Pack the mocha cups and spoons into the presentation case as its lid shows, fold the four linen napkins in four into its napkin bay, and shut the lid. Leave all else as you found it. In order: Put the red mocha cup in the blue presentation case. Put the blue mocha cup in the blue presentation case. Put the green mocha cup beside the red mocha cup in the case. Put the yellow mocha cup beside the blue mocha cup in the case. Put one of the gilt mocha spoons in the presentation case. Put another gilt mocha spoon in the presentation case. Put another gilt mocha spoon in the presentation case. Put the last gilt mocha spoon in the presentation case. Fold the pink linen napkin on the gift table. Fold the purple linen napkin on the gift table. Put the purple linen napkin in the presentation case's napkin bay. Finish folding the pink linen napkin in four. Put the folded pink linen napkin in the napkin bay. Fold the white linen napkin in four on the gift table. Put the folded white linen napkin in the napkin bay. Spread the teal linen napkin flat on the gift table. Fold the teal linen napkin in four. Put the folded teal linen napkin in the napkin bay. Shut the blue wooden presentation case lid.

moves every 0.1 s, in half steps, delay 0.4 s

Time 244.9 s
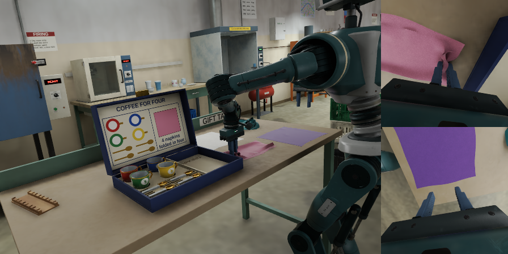C514 R649577627492599494437500578050e727506623 L541608548502600502423503436012e524524479

L505488504499500502500
L503492502
L502496501
hold
hold
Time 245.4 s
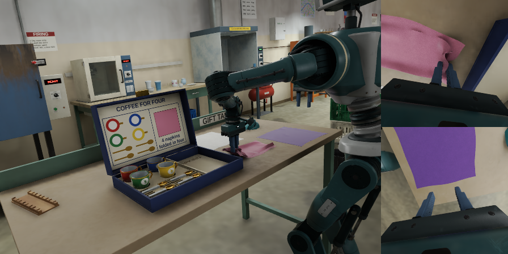C514 R649577627492599494437500578050e727506623 L543604549500600501423501436012e523522481

hold
L502496501
L505492504
L510484510499500502500
L518480513498500503500
L519476514496500502500
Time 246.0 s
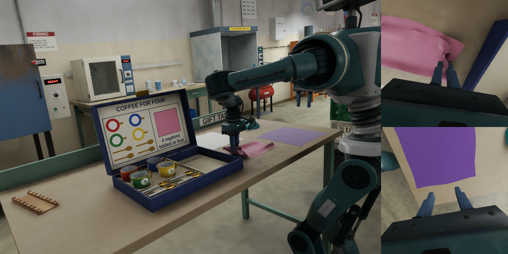C514 R649577627492599494437500578050e727506623 L543603550500600500423500436012e523522482

L521474515496502502500
L520472517498502503500
L521476515498500503500
L521478518496500505500
L523482519495502506500
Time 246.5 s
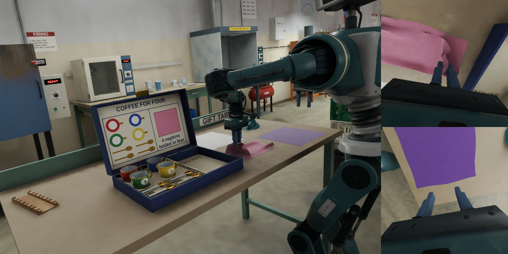C514 R649577627492599494437500578050e727506623 L547598553498600498423498437012e523520485

L526484519495500506500
L526486519495500506500
L525486521494500505500
L525486521494500505500
L525488521495500506500
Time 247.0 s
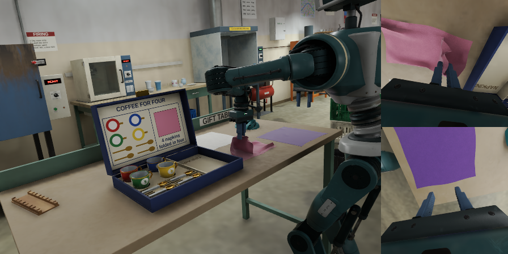C514 R649577627492599494437500578050e727506623 L552592557494600495422492438012e523518493

L527488520495502506500
L527492520495502506500
L526496522495500506500
L525500521494500508500
L527504520494500508500
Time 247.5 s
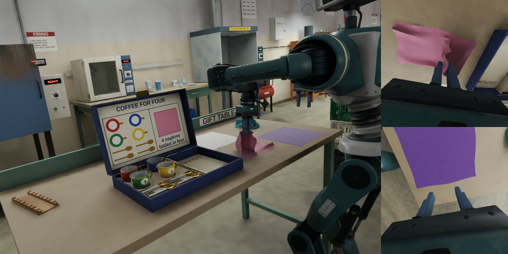C514 R649577627492599494437500578050e727506623 L559589562488599490423485438012e526517504

L527506520494500508500
L527506520495500506500
L527506520495502506500
L527508520494502508500
L526510519494500508500
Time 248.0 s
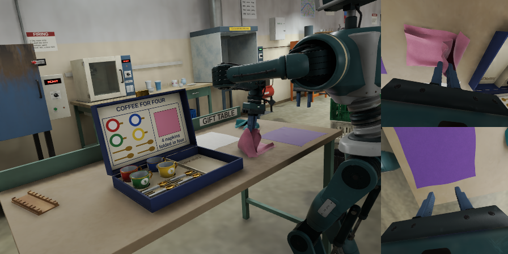C514 R649577627492599494437500578050e727506623 L566588568481597485424476440012e531517517

L526512519494500508500
L524516518495500506500
L524518518495502506500
L521520518495502506500
L521520518495500506500
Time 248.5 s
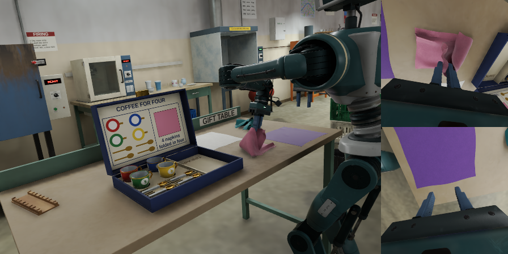C514 R649577627492599494437500578050e727506623 L573590573474595480425468442012e538519528

L523520517495500506500
L523520517495500506500
L519524514495500506500
L514528511495500506500
L510530510496502505500
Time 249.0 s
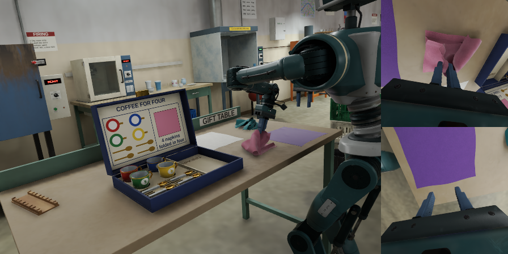C514 R649577627492599494437500578050e727506623 L579595578469592476427460444012e546522537

L507528508496502505500
L505524504
L503514502499500504500
L502506501
hold
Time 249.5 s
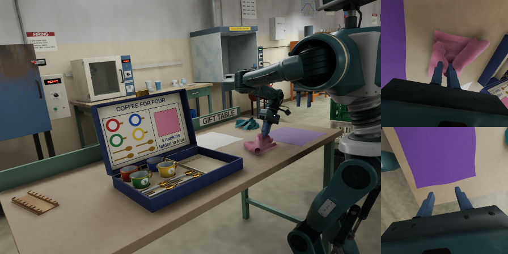C514 R649577627492599494437500578050e727506623 L583602581463589472429454447012e555526543

hold
L498496499500500497500
L497490498501500496500
L494480495504498495500
L492472494505498494500
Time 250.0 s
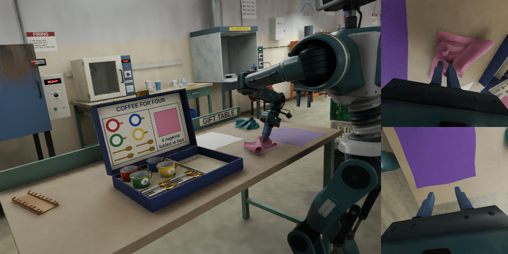C514 R649577627492599494437500578050e727506623 L584605582461588471430452447012e558529545

L489468492505500494500
L488468489505500494500
L485470487506500492500
L482474487506500492500
L479476485506498492500
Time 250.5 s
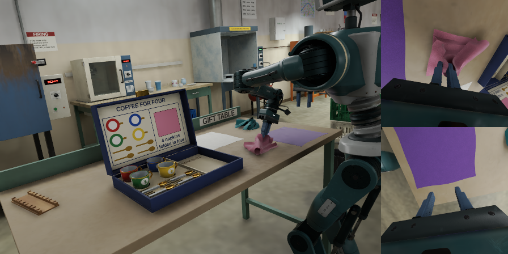C514 R649577627492599494437500578050e727506623 L582599580466590474428457445012e552525542

L479476485506498492500
L479478482506500492500
L477478481506500492500
L476478482506498492500
L476482482506498492500
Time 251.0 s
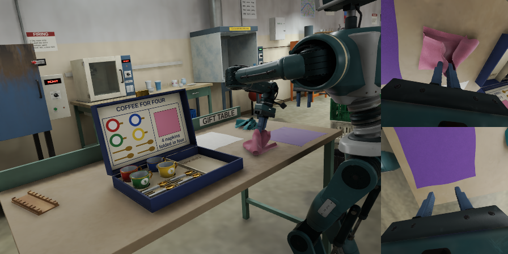C514 R649577627492599494437500578050e727506623 L578593577472594479426465443012e545521536

L474486481506500492500
L473490480506500492500
L473492480506500492500
L473494480506500492500
L472494477506498492500
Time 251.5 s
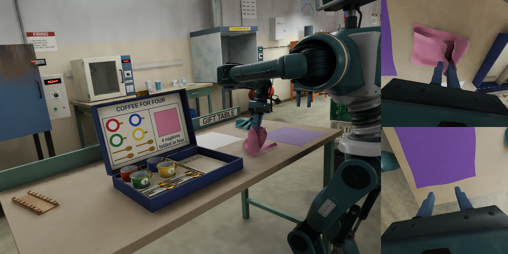C514 R649577627492599494437500578050e727506623 L572588572479596484424474441012e536518526

L472494477507498490500
L471494479507500490500
L473496480506500492500
L474502478506500492500
L474508478506500492500
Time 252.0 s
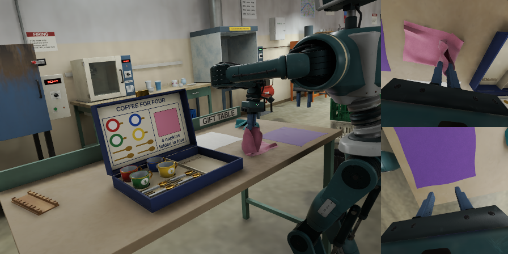C514 R649577627492599494437500578050e727506623 L564585566487599490423483439012e529516513

L473512480505498494497
L473514480505498494500
L474516478505500494500
L474516478508500493500
L474514478508500493500
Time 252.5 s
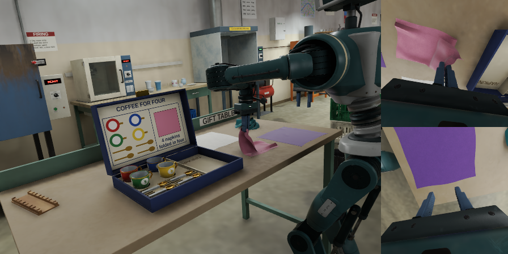C514 R649577627492599494437500578050e727506623 L557586561495600496422493438004e524517499

L474514478505500494500
L475518479505498494500
L476520482505498494500
L476522482504500495500
L477524483502500497500
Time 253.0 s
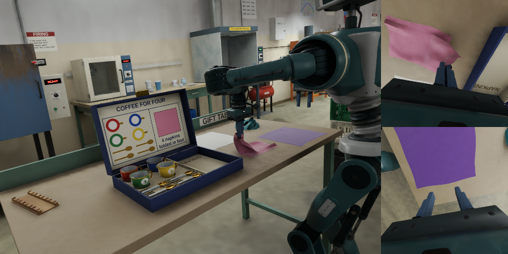C514 R649577627492599494437500578050e727506623 L550590555501600501422501438002e523518487

L477526483502498497500
L479526482502498497500
L480526483502500497500
L481524486e500496483
L486518489501500498500e501500488
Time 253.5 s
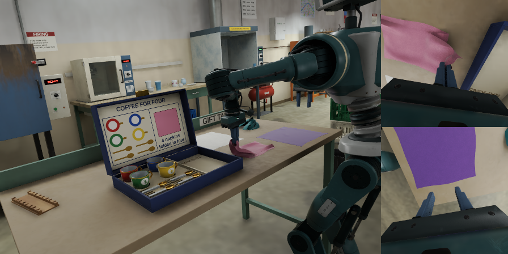C514 R649577627492599494437500578050e727506623 L544595551505600504423507437002e523520478

L490510493e502502491
Le501502496
L498502499
hold
hold
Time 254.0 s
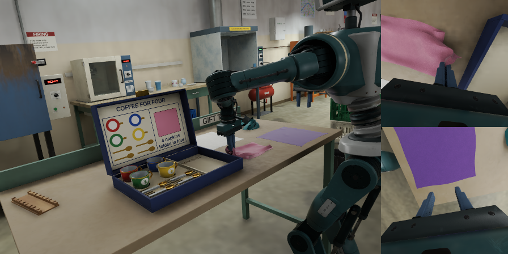C514 R649577627492599494437500578050e727506623 L539601547508600506423510437002e523521473

L500504500
L500508500
L498516499499500502500
L497522498498500503500
L497526498496500505500
L497526498
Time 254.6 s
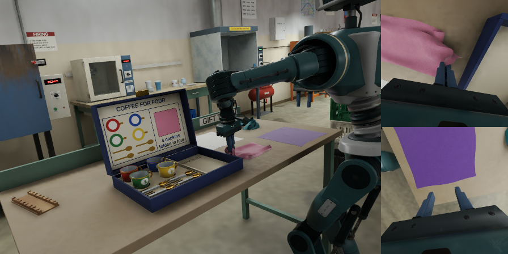C514 R649577627492599494437500578050e727506623 L539602546507600506423509437002e524521473

L497520498498500503500
L498512496
L500506497
hold
R500500500
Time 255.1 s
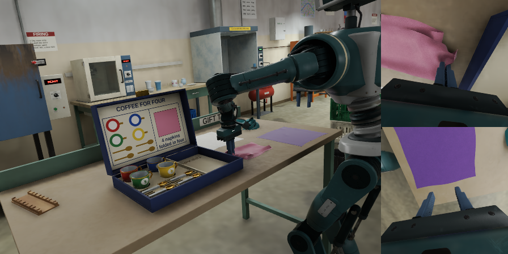C514 R649577627492599494437500578050e727506623 L538607546505600504423506437002e524524475

L500504500
L500504500500500500513
hold
hold
L500500500
hold
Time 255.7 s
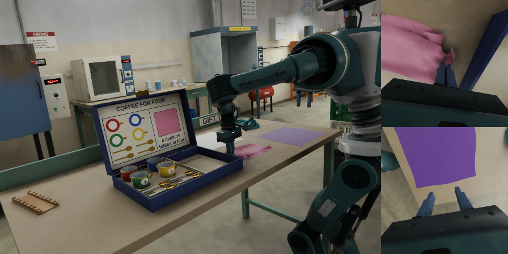C514 R649577627492599494437500578050e727506623 L538609546504600503423505437003e524524475

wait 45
L500500500500500500512
hold
hold
hold
hold
hold
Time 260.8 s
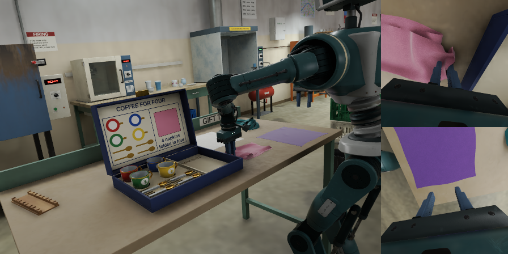C514 R649577627492599494437500578050e727506623 L538609546504600503423505437019e524524475

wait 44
L500500500500500500512
hold
hold
hold
L500500500500500500506
hold
hold
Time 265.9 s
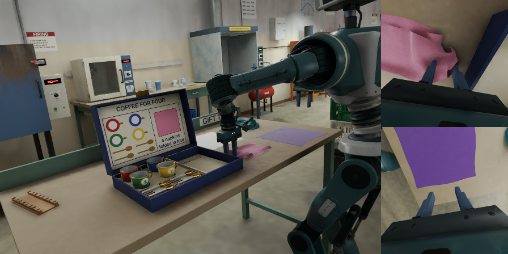C514 R649577627492599494437500578050e727506623 L538609546504600503423505437039e524524475

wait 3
R494502495500500500490 L500496500499498502500
R488504489 L500492500499496502500
R478506479 L500484500500494500500
R469508472e470488517 L501478498500492500500
R462510464499502502500e463486520 L501474498499492502500
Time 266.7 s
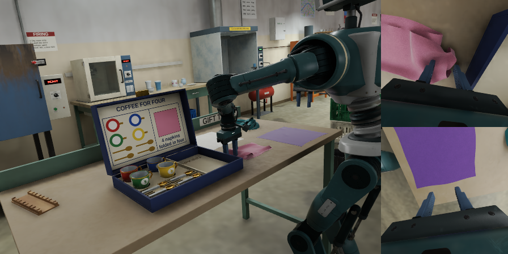C514 R649577627492599494437500578048e727506623 L538609546504600503423505437045e524524475

R460512463 L501474498499492502500
R460512463 L501474498500492500500
R460512463499502502500 L501474498500490500500
R461512461 L501478498497488500500
R460510463 L502482497497484500495
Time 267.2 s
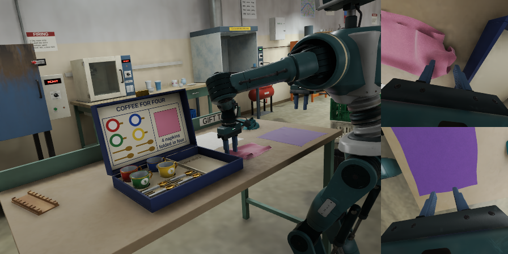C514 R642579620492599493438500578040e720504627 L538604545503600503427504432045e524522475

R460510463 L502488497500476497500
R460512463e443496513 L500492493500468497500
R459512462e437494511 L502496491500464497500
R457510464 L503496492500464497500
R459510462 L503498492499464494500
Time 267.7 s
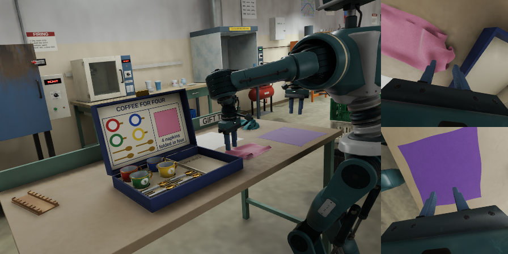C514 R632582610491599493439500579040e707504632 L539598545502600502435503424040e523520473

R459512462 L504498491498464496500e500494493
R459512462 L502498491500464497500
R459510462 L503496492500464497500
R459510462 L503498492500464497500
R459510462 L503498492498464496500
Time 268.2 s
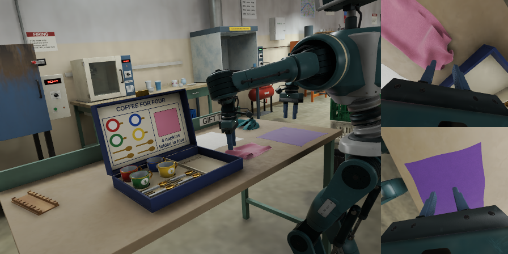C514 R621586600491599493439500579040e691504635 L539597543505600502464504407040e524521471

R459512462 L502498491499464494500
R459512462 L503496490501464496500
R460512460e441506486 L504498491500466497500
R460510463 L503498492500466497500
R459510465 L502498494500464497500
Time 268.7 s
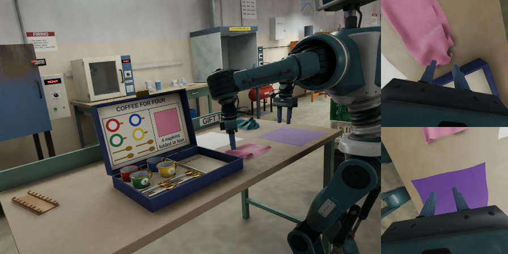C514 R610589590491599493439500579040e674506634 L540596541507600503496503400040e524520468

R459512462 L502498491498464496500
R459510462 L503496492498464496500
R459510462 L503496492500464497500
R460510463 L503498492500466497500
R463510465 L500498493500468497500
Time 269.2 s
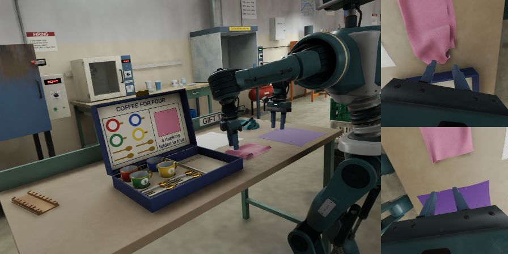C514 R599592580491599493439500579040e659508630 L541596539508600505529503404040e525520464

R472508474 L501498496500476497500
R482504484 L502498497500484497500
R492502491
L500500500500498500500
R500500500
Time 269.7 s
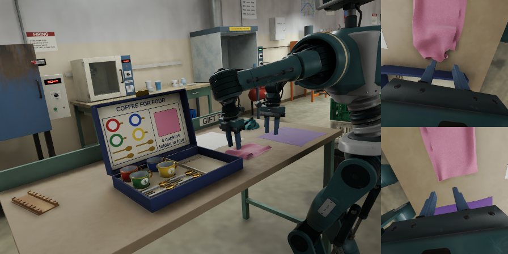C514 R589594571491599493439500579040e645512623 L541595536509599507557500418040e526519461

hold
R500500500499500502505 L500500500500500500505
R496506499 L500506500
R492512501 L499512502
R484524501499500502500 L499524504501500498500
R478534499 L498534509
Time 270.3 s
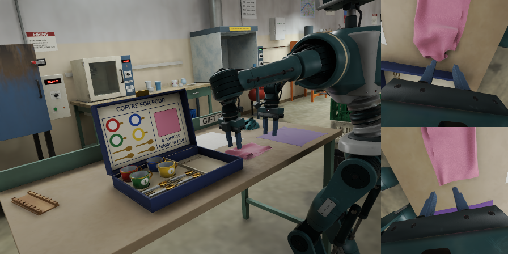C514 R587595569491599493439500579040e643513622 L541595536510599507561500421040e526519460

R476538499499500502500 L498538509502500497500
R476536499498500503500e487520488 L498536509
R483530500 L498532506
R490526500 L499526504
R496522499 L500522500
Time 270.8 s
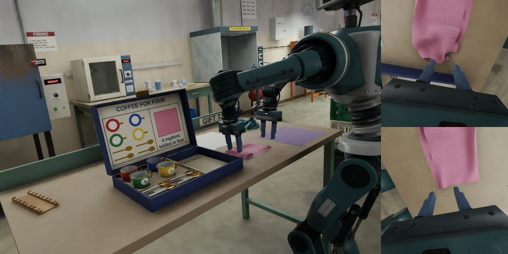C514 R584599569490599492439500579045e641517621 L541599537510599508561500421045e526521462

R497518500 L500518500
R500512500 L498514499
R502508501 L498510499
hold
hold
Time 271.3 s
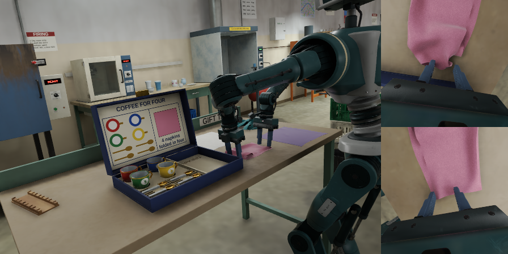C514 R580607569489599491439500579045e639521618 L541607539512599508561500421045e526524464

R499500502
hold
hold
hold
R500500500500500500492 L500500500501500498495
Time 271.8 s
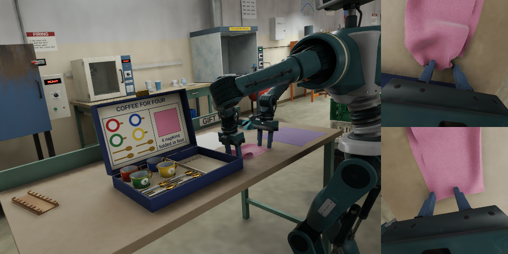C514 R580609569488599491439500579045e639523618 L541610538512599509561500421045e526525465

hold
hold
R500500500500500500503
R500500500500500500497 L500500500500500500495
hold
hold
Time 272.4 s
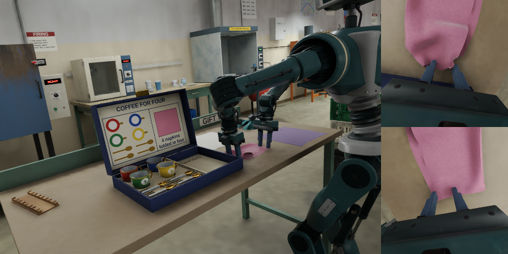C514 R580609569488599491439500579037e639523618 L541609538512599509561500421040e526525465

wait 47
R500500500500500500494 L500500500500500500492
hold
hold
L500500500500500500503
R500500500500500500495 L500500500500500500497
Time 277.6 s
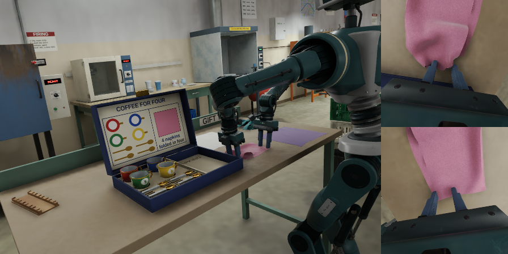C514 R580609569488599491439500579034e639523618 L541609538512599509561500421035e526525465

hold
hold
hold
R500500500500500500495 L500500500500500500493
hold
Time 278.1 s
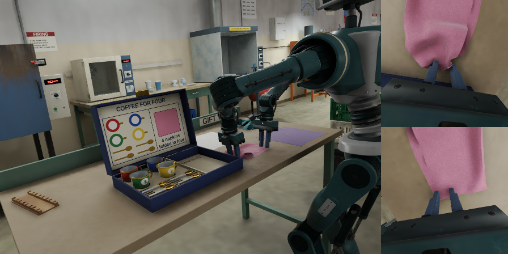C514 R580609569488599491439500579023e639523618 L541609538512599509561500421030e526525465

L500500500500500500503
hold
R500500500500500500495 L500500500500500500496
hold
hold
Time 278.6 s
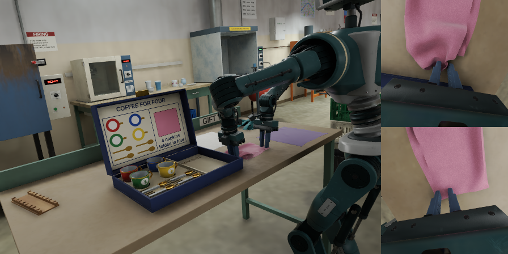C514 R580609569488599491439500579018e639523618 L541609538512599509561500421017e526525465

hold
R500500500500500500493 L500500500500500500494
hold
R500500500500500500503 L500502500500500500497
hold
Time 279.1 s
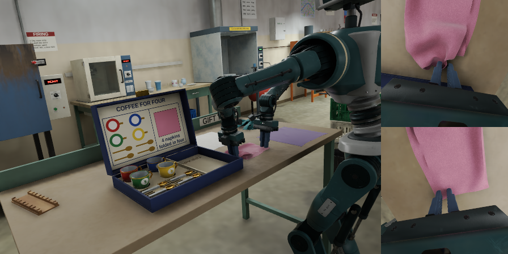C514 R580609569488599491439500579013e639523618 L541609538512599509561500421014e526525465

L500502500500500500505
hold
R500500500500500500495 L500500500500500500497
hold
hold
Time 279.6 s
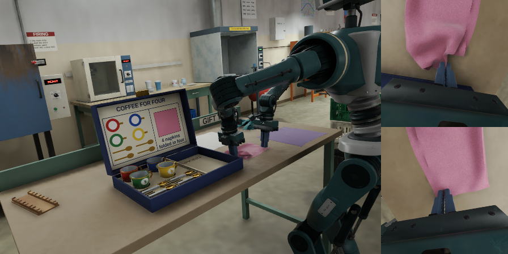C514 R580609569488599491439500579004e639523618 L541609538512599509561500421003e526525465

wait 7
R500500500500500500540
R500500500500500500540
R500500500500500500540
R500500500500500500536
hold
